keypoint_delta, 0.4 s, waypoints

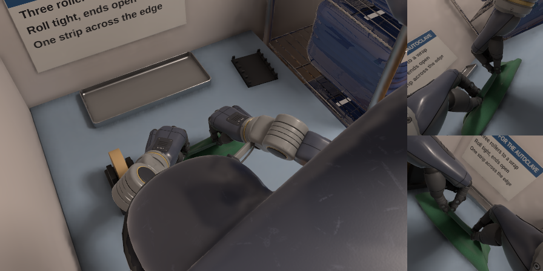R 7 749 582, -20 95 23, -62 -31 72, 0, tips 10 43 125, 17 51 126, 6 46 63, -10 43 56, -22 42 51. L -76 749 549, 10 91 40, -22 41 -89, 0, tips 16 -41 125, 26 -50 126, 8 -50 126, -10 -43 56, -22 -42 51. Base. Camera 1643, -3 78 62, 100 3 0

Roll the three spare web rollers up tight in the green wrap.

R513505488486495509486493507t507525490i505477489m500500500r500500500l501499500 L507499495492505489488507491t501475489i495512495m496513493r500500500l500500500 B499500500
